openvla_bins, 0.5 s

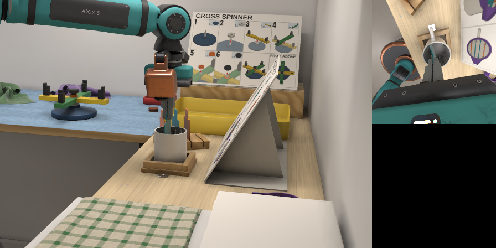R -45 -25 1271, -3 97 24, 98 7 -17, 1. Camera 422, 3 -97 -24

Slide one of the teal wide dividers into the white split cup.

128 142 132 128 128 128 37
